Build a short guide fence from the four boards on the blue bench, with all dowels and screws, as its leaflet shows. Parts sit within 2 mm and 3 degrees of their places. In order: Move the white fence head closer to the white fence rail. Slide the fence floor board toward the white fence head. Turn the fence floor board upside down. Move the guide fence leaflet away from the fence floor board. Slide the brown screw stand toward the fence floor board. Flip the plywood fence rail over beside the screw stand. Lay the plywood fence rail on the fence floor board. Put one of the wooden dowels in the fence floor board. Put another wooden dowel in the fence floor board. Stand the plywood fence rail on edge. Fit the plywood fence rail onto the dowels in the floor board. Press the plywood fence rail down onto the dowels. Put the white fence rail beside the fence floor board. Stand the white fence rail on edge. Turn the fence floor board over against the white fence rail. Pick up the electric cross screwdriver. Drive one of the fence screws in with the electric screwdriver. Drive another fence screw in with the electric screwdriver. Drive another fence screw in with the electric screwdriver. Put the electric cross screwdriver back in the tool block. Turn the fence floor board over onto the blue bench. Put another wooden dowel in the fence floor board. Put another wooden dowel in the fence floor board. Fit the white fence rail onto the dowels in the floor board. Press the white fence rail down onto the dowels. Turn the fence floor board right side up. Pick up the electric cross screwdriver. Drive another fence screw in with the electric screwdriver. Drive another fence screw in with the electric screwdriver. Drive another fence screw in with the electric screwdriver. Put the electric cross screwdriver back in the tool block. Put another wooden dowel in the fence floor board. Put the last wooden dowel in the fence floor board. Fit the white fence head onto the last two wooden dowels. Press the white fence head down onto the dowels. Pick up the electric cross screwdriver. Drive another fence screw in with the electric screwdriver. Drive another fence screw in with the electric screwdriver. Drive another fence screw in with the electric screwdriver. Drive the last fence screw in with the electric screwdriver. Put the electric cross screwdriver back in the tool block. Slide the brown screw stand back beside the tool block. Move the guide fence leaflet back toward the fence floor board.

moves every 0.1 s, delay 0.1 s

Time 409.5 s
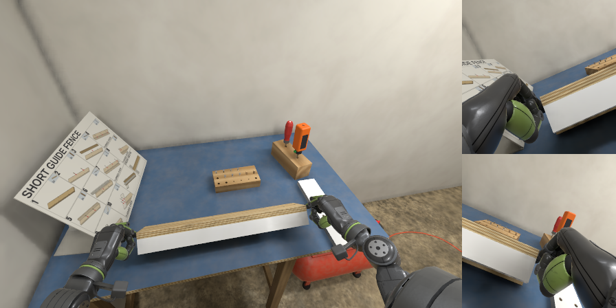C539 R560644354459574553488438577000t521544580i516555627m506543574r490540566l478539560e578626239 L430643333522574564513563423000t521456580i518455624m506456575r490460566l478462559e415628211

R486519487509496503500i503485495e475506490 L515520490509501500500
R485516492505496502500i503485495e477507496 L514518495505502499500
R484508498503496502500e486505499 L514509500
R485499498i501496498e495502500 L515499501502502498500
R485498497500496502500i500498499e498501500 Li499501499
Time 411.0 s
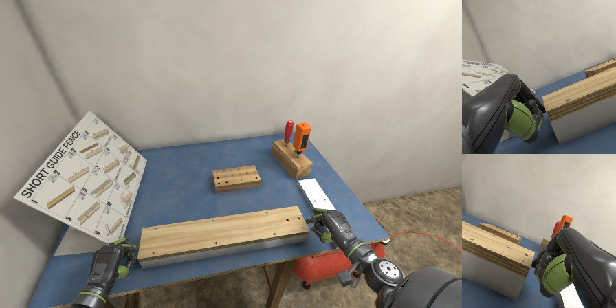C539 R561649349455566560488429570000t521544580i518544623m506543574r490540566l478539560e572627234 L431649328522566572513571431000t521456580i518455624m506456575r490460566l478462559e415628202

R506479502487500498500i499502501e560466502 L493479501487500498500i499498501
R503475502485500497500i499502501e566456509 L495475502485500498500
R501474502485500497500i499502501e557456515 L496473502485500498500i500499500
R500476502486500498500e539467516 L495475502486500498500
R501484502491501499500e518483511 L497485500490500498500
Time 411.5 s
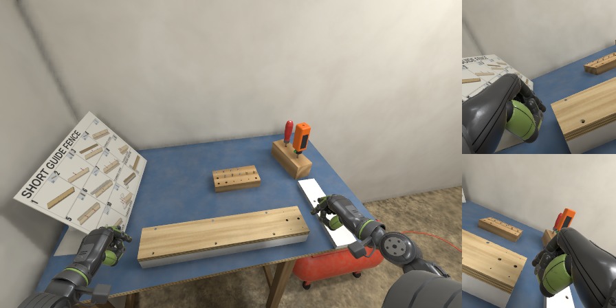C539 R564638350458581541484449584000t521544580i517547624m506543574r490540566l478539560e602609237 L427637328525580554515552416000t521456580i517453624m506456575r490460566l478462559e408625207

hold
L499499499
R499499499
hold
L499499500
hold
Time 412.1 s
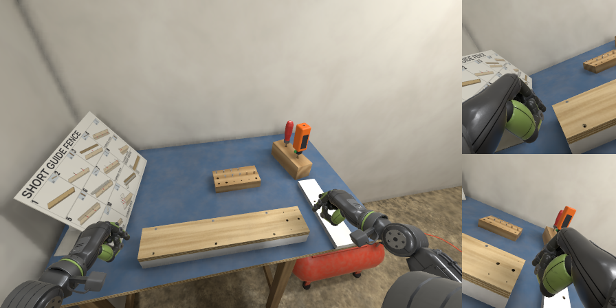C539 R564636350459583537485454587000t521544580i517548625m506543574r490540566l478539560e606605240 L427635328526583549516546413000t521456580i517452624m506456575r490460566l478462559e406623210

hold
L498500500
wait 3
Rt500500502i500503501m500500501
Rt499498518i499517504m500501510r500499505
Rt497481538i500534504m499513533r500502526l501497514
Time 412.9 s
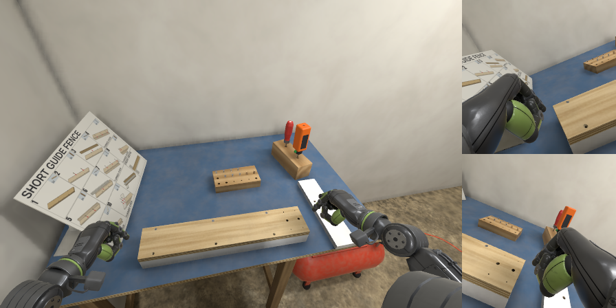C539 R564636350459583537485454587000t521544582i517549625m506543575r490540566l478539560e606605240 L427635328526583549516546413000t521456580i517452624m506456575r490460566l478462559e406623210

Rt495458541i501544501m498541548r498529551l499510538
Rt495448526i504540497m498554540r498557549l495543547
Rt497460507i502525496m499545519r497558529l493566528
Rt499481498i503514496r500541506l496552507
Rt500493498i502507498m500514499r500518499
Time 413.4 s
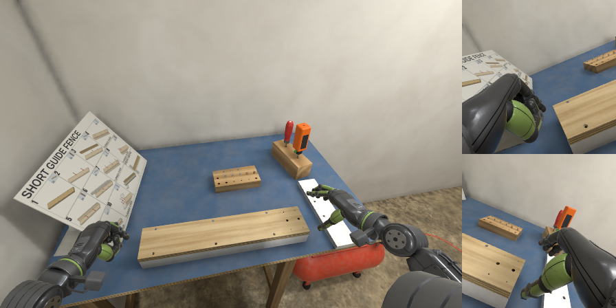C539 R564636350459583537485454587090t515492624i519599626m504596626r487593623l473588609e606605240 L427635328526583549516546413000t521456580i517452624m506456575r490460566l478462559e406623210

Rr501509499l500509495
Rl500506497
hold
Rl500501500
R499499506499500499500t500516501i500488501m500488500r500489500l500492504
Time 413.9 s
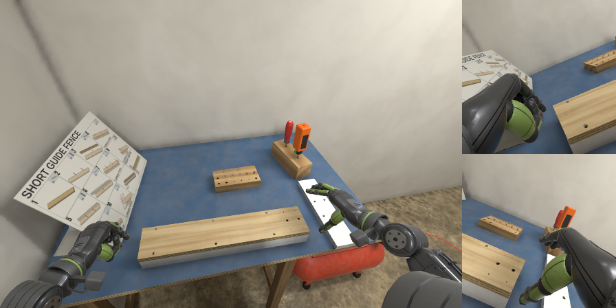C539 R564636350459583537485454587096t515488623i521605624m504607625r488606622l472605602e606605240 L427635328526583549516546413000t521456580i517452624m506456575r490460566l478462559e406623210

R498499519498499498500
R498498532498499497500t500514501i500487500m500488500r500490499l500490505
R497497543497499496500t500506500i500490500m500488500r500490499l500494502
R497493547496499495500t500506500i500495500m500490500r500490500l500494502
R498487548496499493500i500495500m500495500r500495500l500495501
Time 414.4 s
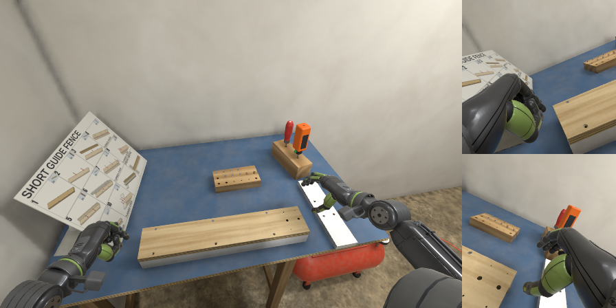C539 R563636366462587532481458589069t515505625i521588626m504590625r488591621l472591609e607607254 L427635328526583549516546413000t521456580i517452624m506456575r490460566l478462559e406623210

R499479545495498492500t500506500r500496500
R499471541494498491500t501524497i500487499m500494499
R500466538493498490500t500509500i500496500m500497500
R500465537493498490500t499495500i500501500m500499500
R501467533494498492500t499486501
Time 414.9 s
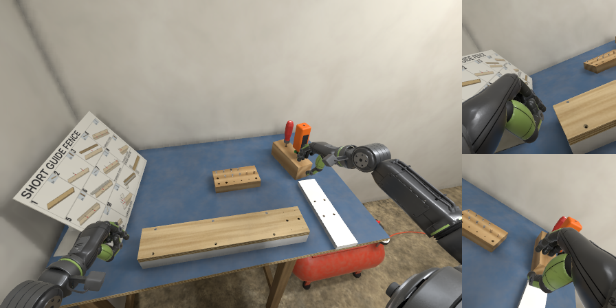C539 R563623389475595520471473592044t516522624i521579625m504583625r488585621l472587609e610595285 L427635328526583549516546413000t521456580i517452624m506456575r490460566l478462559e406623209

R502472528495499493500e494468536
R503476524496499494500e487484531
R503475524497499494500e477500531
R500474525496499494500e466508536
R499473527496499493500e459504540
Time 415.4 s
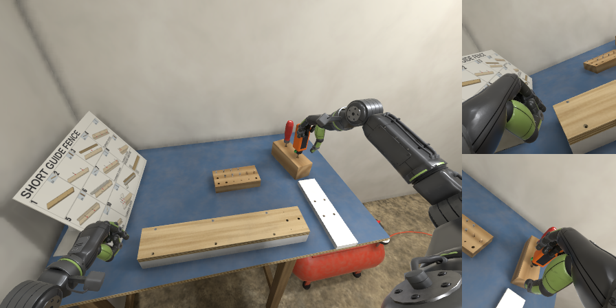C539 R564610404487599510466486593060t515509624i521584625m504584625r488585621l472587609e604582305 L427635327526583549516546413000t521456580i517452624m506456575r490460566l478462559e406623209

R499472529495498493500e452495543
R501470533495498492500e447481544
R499478530496498493500e452473538
R499493524498499496500
R500504515
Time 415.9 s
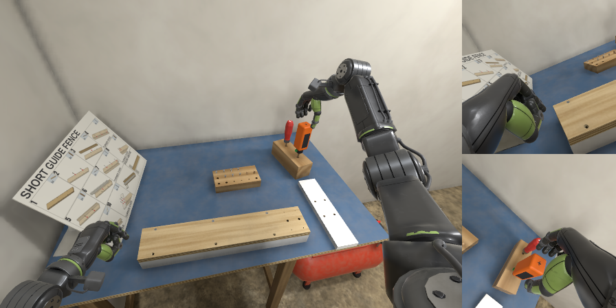C539 R565598420499600500462500592060t515509624i521584625m504584625r488585621l472587609e580576326 L427635327526583549516546413000t521456580i517452624m506456575r490460566l478462559e406623209

R501503506
hold
hold
hold
hold
hold
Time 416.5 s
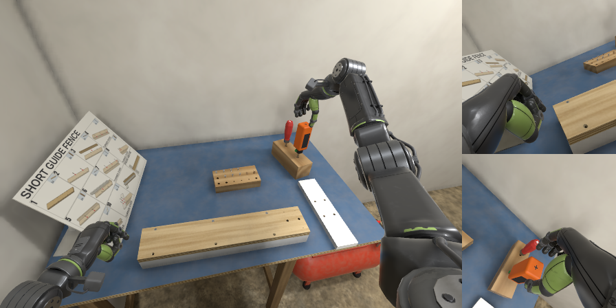C539 R565600423500600500462500592060t515509624i521584625m504585625r488585621l472587609e575573330 L427635327526583549516546413000t521456580i517452624m506456575r490460566l478462559e406623209

hold
R500498497
hold
hold
hold
R500504500500499500500
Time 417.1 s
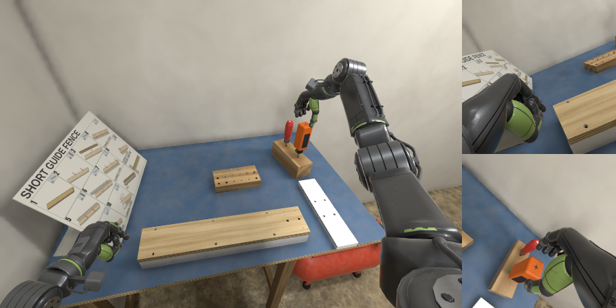C539 R565600423500600500462500592060t515509624i521584625m504585625r488585621l472587609e575573329 L427635327526583549516546413000t521456580i517452624m506456575r490460566l478462559e406623209

R501511501500498500500
R501519501
R500524500
R500526499
R500527499
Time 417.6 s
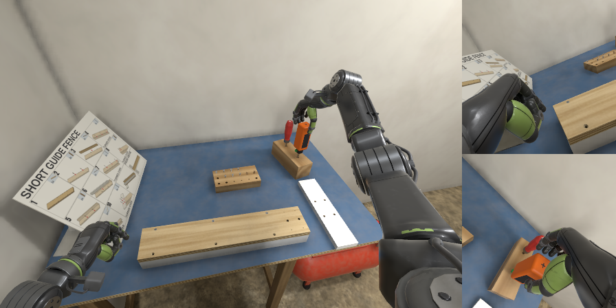C539 R565610424500600500460500592060t515509624i521584625m504585625r488585621l472587609e574575329 L427635327526583549516546413000t521456580i517452624m506456575r490460566l478462559e406623209

R499526499
R499524498
R499518498
R500511498
R500504498
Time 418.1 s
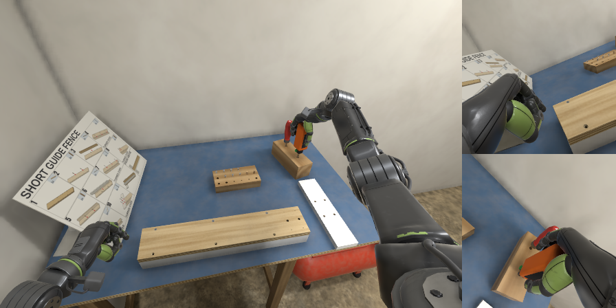C539 R565623424499600500460500592060t515509624i521584625m504585625r488585621l472587609e573580328 L427635327526583549516546413000t521456580i517452624m506456575r490460566l478462559e406623209

hold
hold
Rt500506500i500495500m500495500r500495500l500495500
hold
Ri500495500m500495500r500495500
Rt500504500i500495500m500495500r500495500l500496500
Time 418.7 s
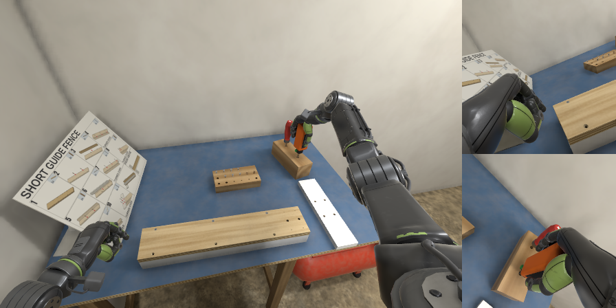C539 R565624424500600500460500592051t515514624i521580625m504580625r488581621l472582609e573581328 L427635327526583549516546413000t521456580i517452624m506456575r490460566l478462559e406623209

Rt500504500i500495500m500495500r499495500l500496500
Ri500495500m500495500r499495500l500496500
Rt500504500i500495500m500495500r500495500l500496500
Rt500504500i500495500m500495500r500495500l500496500
Rt500499500i500498500m500495500r500495500l500496500
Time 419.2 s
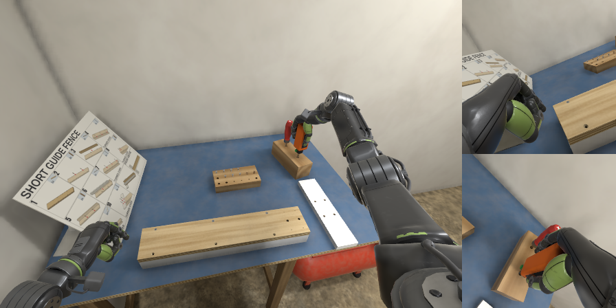C539 R565624424500600500460500592040t515518624i521573625m504573625r487573621l472576609e573581328 L427635327526583549516546413000t521456580i517452624m506456575r490460566l478462559e406623209

Rt500507499i500497500m500499500r500495500l500494500
Rt502524494i500489497m500496498r500498500
Rt504539487i499481495m501493497r501496499
Rt504542484i499478493m501490496r501494499
Rt503541484i499476492m501488496r501494498l500498500
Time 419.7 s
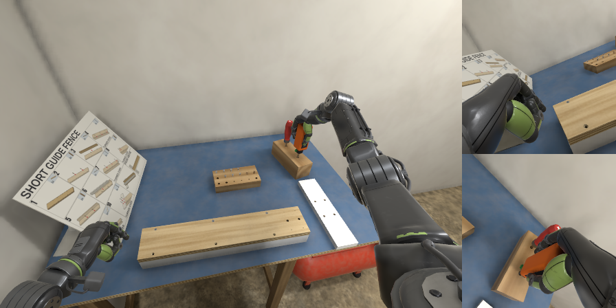C539 R565624424500600500460500592036t516521624i521572625m504572625r488571622l472570609e573581328 L427635327526583549516546413000t521456580i517452624m506456575r490460566l478462559e406623209

hold
Rr500494498
hold
Rt503544481i500473491m500486496
R499493498t504547478i500471490
R499487498t504548478r501493499
R500479499m501485495
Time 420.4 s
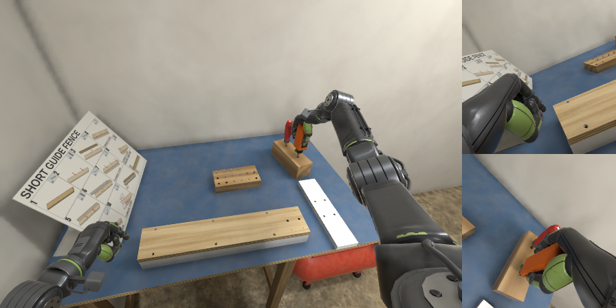C539 R565623423500600500460500592036t516521624i522572625m504571625r487571621l472568609e573581328 L427635327526583549516546413000t521456580i517452624m506456575r490460566l478462559e406623209

R500475498r501493498
R499473497r500492498
R499473498
R499472498
R499469498
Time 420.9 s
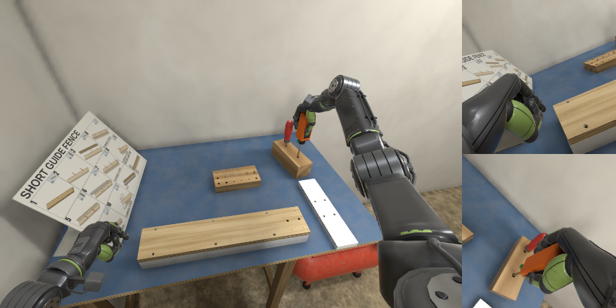C539 R565611424500600500460500592036t516521624i522571625m504571625r487571622l472568609e574577329 L427635327526583549516546413000t521456580i517452624m506456575r490460566l478462559e406623208

R500470497
R500475497
R499485497
R499493498
hold
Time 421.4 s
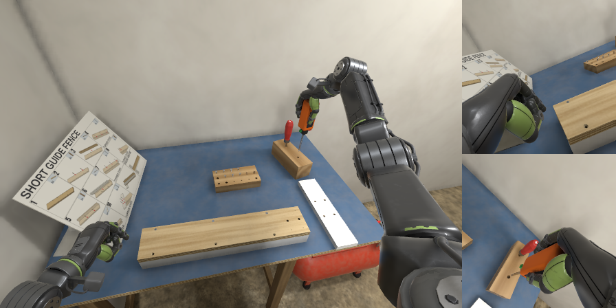C539 R565600424500600500460500592036t516521624i522571625m504571625r487571622l472568609e574571330 L427635327526583549516546413000t521456580i517452624m506456575r490460566l478462559e406623209

hold
R486498494500496499500
R471498489500492499500
R458499485501489500500
R451498483501487500500t503548477m500486495r501492498
R447499482500486500500
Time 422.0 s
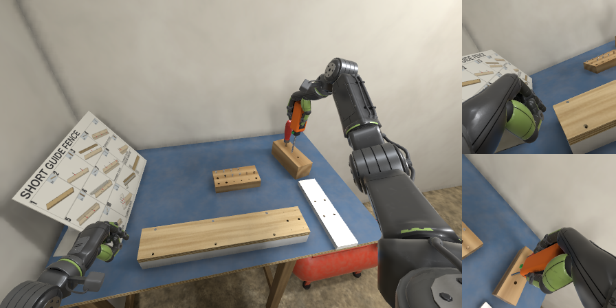C539 R555600420500600500451500587036t516521624i522571625m504571625r487571622l472568609e573576329 L427635327526583549516546413000t521456580i517452624m506456575r490460566l478462559e406623208

R447499482500486500500
R448499483500486500500
R448499483500486500500
R448498482501486500500
R448498482501486500500
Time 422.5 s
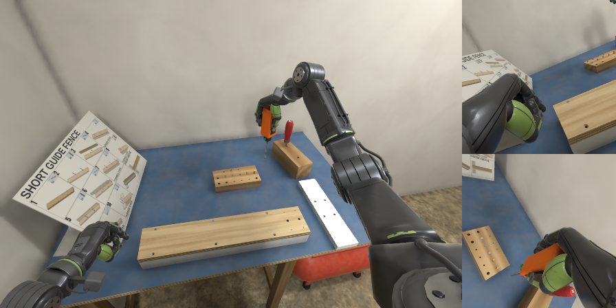C539 R527601411500600501430500572035t516521624i522572625m504571625r488571622l472568609e565582330 L427635327526583549516546413000t521456580i517452624m506456575r490460566l478462559e406623209

R448498482500486500500
R448500483500487500500
R451507483501488500500
R457515485501490500500
R471520489500494500500
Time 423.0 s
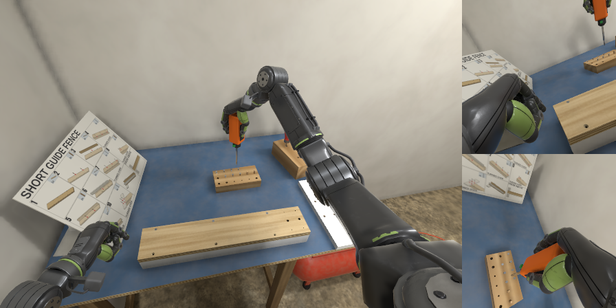C539 R499603403500600502415499552035t516521624i522572625m504571625r488571622l472568609e553585331 L427635327526583549516546413000t521456580i517452624m506456575r490460566l478462559e407623209

R485521494
R495512497
hold
R501497499
hold
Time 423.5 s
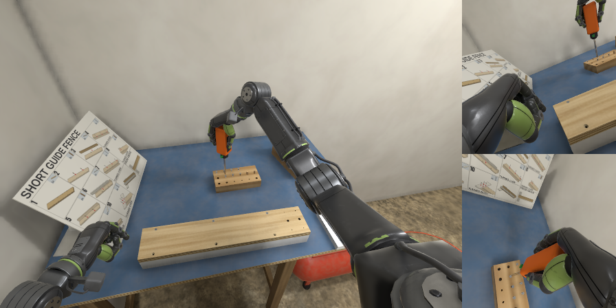C539 R491611400500600502412499547035t516521624i522572625m504571625r488571622l472568609e549589329 L427635327526583549516546413000t521456580i517452624m506456575r490460566l478462559e407623208

hold
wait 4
R501501500
R501505501
R501507500t502548478
R500505499
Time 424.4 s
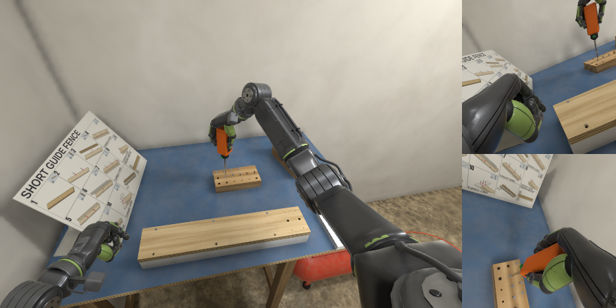C539 R491613400500600502412499548035t516521624i522572625m504571625r488571622l472568609e549589329 L427635327526583549516546413000t521456580i517452624m506456575r490460566l478462559e407623209

R500505498
R500507498
hold
hold
hold
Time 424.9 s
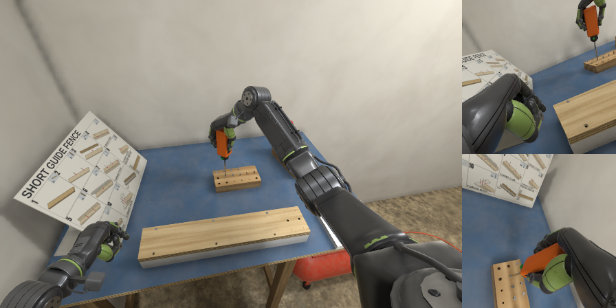C539 R491614401500600502412498548036t515521624i522571625m504571625r488571622l472568609e549590330 L427635327526583549516546413000t521456580i517452624m506456575r490460566l478462559e407623209

R501505499
hold
hold
hold
hold
